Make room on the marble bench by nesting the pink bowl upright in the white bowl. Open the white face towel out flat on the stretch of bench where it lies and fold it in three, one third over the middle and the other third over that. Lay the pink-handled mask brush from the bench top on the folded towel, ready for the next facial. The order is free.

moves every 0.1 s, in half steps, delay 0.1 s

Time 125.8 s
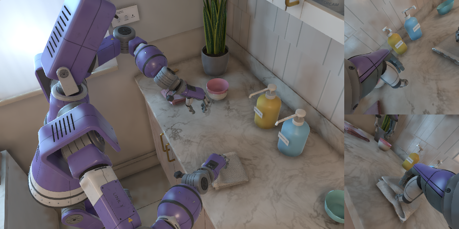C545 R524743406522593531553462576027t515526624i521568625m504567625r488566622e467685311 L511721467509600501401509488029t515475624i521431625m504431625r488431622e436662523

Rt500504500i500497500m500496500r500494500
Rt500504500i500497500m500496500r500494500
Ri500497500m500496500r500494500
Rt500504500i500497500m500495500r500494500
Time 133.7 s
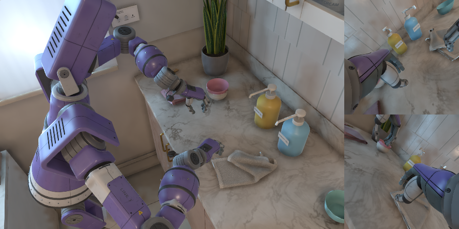C545 R520737418521594525560467573032t515523624i521570625m504570625r487570622e474687317 L511721467509600501401509488029t515475624i521431625m504431625r488431622e436662523

R506542500
R506536500e490526508
R511524502e493524511
R518512504
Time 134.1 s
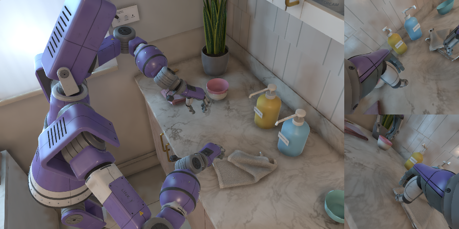C545 R521745419521594525560467573032t515523624i521570625m504570625r487570622e473692319 L511721467509600501401509488029t515475624i521431625m504431625r488431622e436662523

R523504504
R525502504
R525498504
R525498504
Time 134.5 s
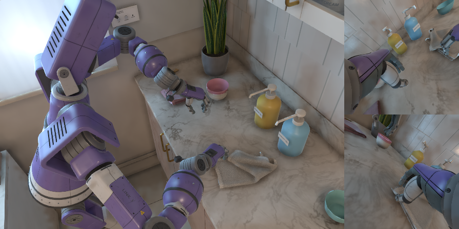C545 R526746419521594525560467573032t515523624i521570625m504570625r487570622e475692321 L511721467509600501401509488029t515475624i521431625m504431625r488431622e436662523

R520500503
R516500503
R511498502
hold
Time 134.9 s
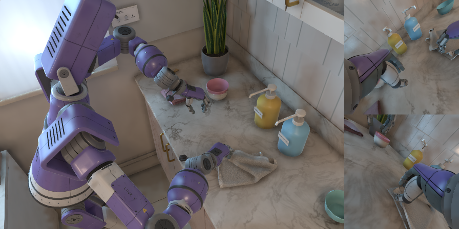C545 R530745420521594525560467573032t515523624i521570625m504570625r487570622e477692323 L511721467509600501401509488029t515475624i521431625m504431625r488431622e436662523

hold
hold
Rt500505500i500495500m500495500r500495500
hold
Ri500495500m500495500r500495500
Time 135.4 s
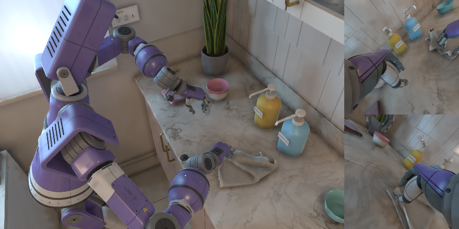C545 R530745420521594525560467573025t515527624i521567625m504567625r487566622e477692323 L511721467509600501401509488029t515475624i521431625m504431625r488431622e436662523

Rt500504500i500495500m500495500r500494500
Ri500495500m500495500
Rt500504500i500495500m500495500r500494500
Rt500504500i500495500m500495500r500494500
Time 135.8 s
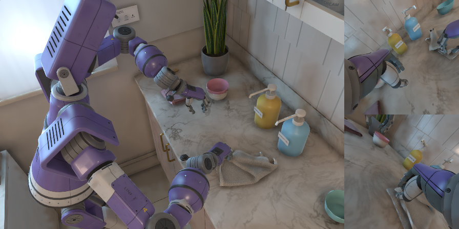C545 R530745420521594525560467573015t515530624i521561625m504561625r487560622e477692323 L511721467509600501401509488029t515475624i521431625m504431625r488431622e436662523

Rt500504500i500495500m500495500r500494500
Rt500504500i500495500m500495500r500494500
Rt500504500i500494500m500495500r500494500
Rt500505500i500494500m500495500r500494500
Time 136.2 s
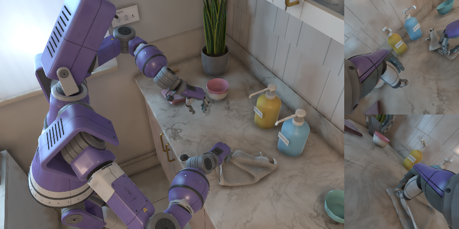C545 R530745420521594525560467573005t515535624i521555626m504555626r487552622e477692323 L511721467509600501401509488029t515475624i521431625m504431625r488431622e436662523

Rt500505500i500494499m500494500r500495500
Rt500506500i500493499m500494500
Rt500507499m500494499
Rt500507498m501496498
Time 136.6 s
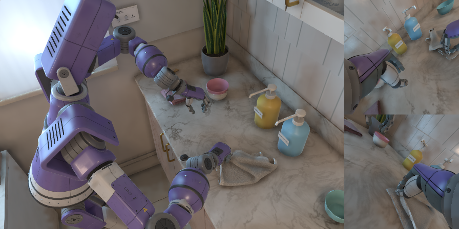C545 R530745420521594525560467573000t515536626i521551626m503550627r487547622e477692323 L511721467509600501401509488029t515475624i521431625m504431625r488431622e436662523

Rt501514496i499492497m501495497
Rt501520493i499489495m501493496
hold
R501496497t501520493
R501488496
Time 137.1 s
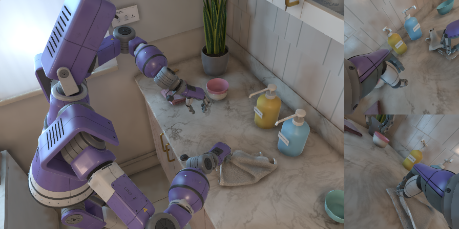C545 R530745420521594525560467573000t515536626i522549625m504549626r487547622e477692323 L511721467509600501401509488029t515475624i521431625m504431625r488431622e436662523

R500478494
R502470493
R502470493
R502476493
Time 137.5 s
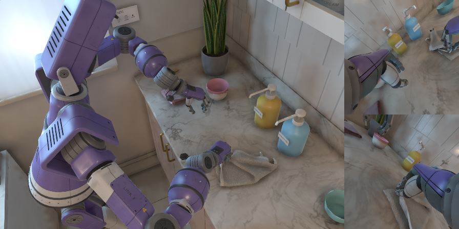C545 R530741419521594525560467573000t516536626i523548625m504549626r487547622e477688321 L511721467509600501401509488029t515475624i521431625m504431625r488431622e436662523

R501484496
hold
hold
hold
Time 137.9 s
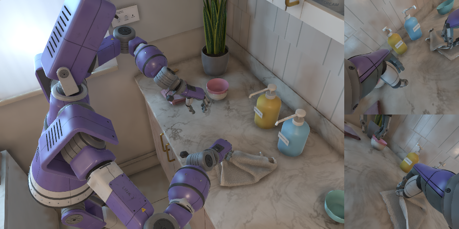C545 R530738418521594525560467573000t516536626i523548625m504549626r487547622e477687320 L511721467509600501401509488029t515475624i521431625m504431625r488431622e436662523

R500492483500502500500 L506508481
R504484464500504500500 L511516460
R507474444498508501500 L517524436
R508470433498510501500 L521526424e553520447
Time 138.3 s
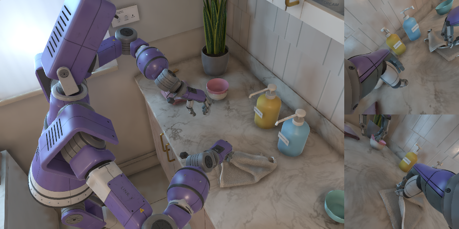C545 R531736413521594525561467572000t516536626i523548625m504549626r487547622e475683316 L512723462509600501401509488029t515475624i521431625m504431625r488431622e441664519

R508468427499510503500 L524530419e557522439
R507472425499510503500 L524530419e551522437
R504480424499512503500 L521534418e548528434
R504488424498512501500 L522530420e543526431
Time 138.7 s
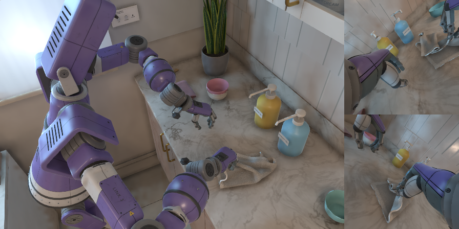C545 R533730398522595522567469567000t515536626i523548625m504549626r487547622e469671307 L517730446508600501401508488029t515475624i521431625m504431625r488431622e452669505

R502504425497512503500 L523532422e538526429
R502512423497512503500 L524530419e535524426
R500522423498512505500 L524530419
R499526426497510503500 L521530422
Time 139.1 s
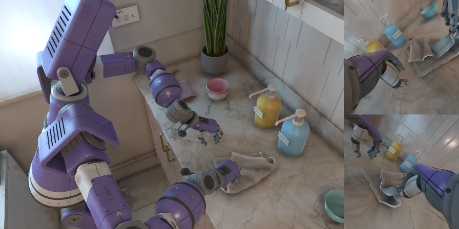C545 R533730383522596519573471562000t515536626i523548625m504549626r487547622e463661303 L522736429508600501401508488029t515475624i521431625m504431625r488431622e460674490

R499518439497508503500 L517522436
R499514456497506503500 L513516453
R500508477 L508508476
R499504492498502501500
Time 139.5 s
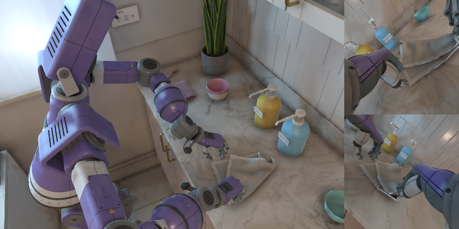C545 R533734371521597516577474558000t515536626i523548625m504549626r487547622e461657301 L525740417508600501401508488029t515475624i521431625m504431625r488431622e462678480

hold
hold
L500500500
hold
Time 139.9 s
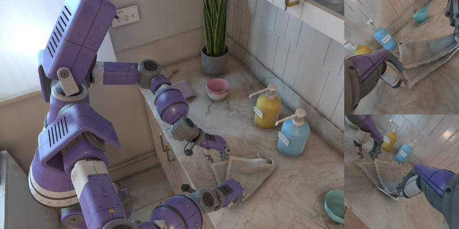C545 R533734371521597515577474558000t515536626i523548625m504549626r487547622e461657301 L525741417509600501401509488029t515475624i521431625m504431625r488431622e462678480

L499506496e497514497
L495512491e493524492
L490522484e491534486
L491526480e489540483
L491530482e488544483
